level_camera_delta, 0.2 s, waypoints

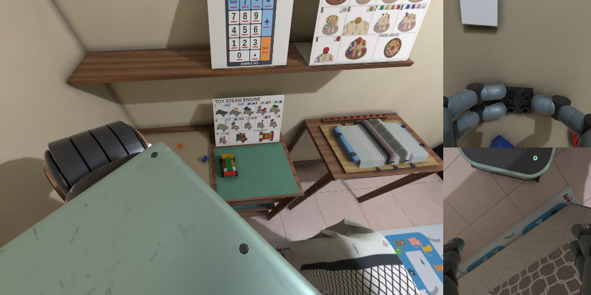R 276 997 -263, 0 100 0, 48 0 87, 126, tips 0 -75 146, 12 74 147, -12 74 147. L -419 877 463, -1 100 0, 6 0 -100, 25, tips 0 23 129, 12 -19 130, -12 -19 130. Base. Head 44 56. Camera 1685, 0 83 56, 100 0 0

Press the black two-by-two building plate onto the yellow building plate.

R499500500500499501500t500500500i500500500m500500500 L525444503500499499485t500492497i500506499m500506498 B500499499 E499500
